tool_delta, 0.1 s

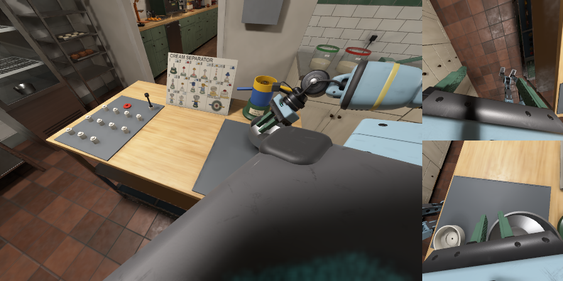R 195 371 406, -58 81 -2, -5 -1 100, 24. L -566 215 -42, 0 100 0, 77 0 64, 110. Base. Head -40 48. Camera 1375, 0 74 67, 100 0 0

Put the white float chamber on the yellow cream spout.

R495448518524503468500 L500500500 B500500500
